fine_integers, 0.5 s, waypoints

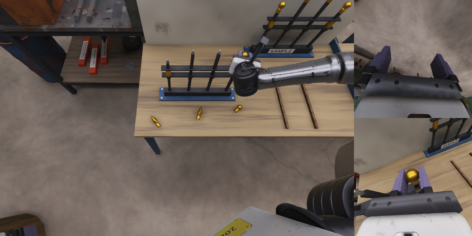R 476 -483 299, 66 -65 -37, -71 -71 -1, 27. L 304 461 238, 0 0 -100, 0 -100 0, 94. Base. Head -30 69. Camera 209 -28 815, 32 -18 -93, -50 -87 0
47603,-48289,29939,21246,-8878,14381,2741,30410,46073,23784,31410,7,-6,9400,0,0,0,-5226,11958

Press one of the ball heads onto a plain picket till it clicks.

47203,-47862,27442,21289,-8883,14320,19,30385,46105,23781,31409,2,-8,9400,14,-9,-3,-5234,11958
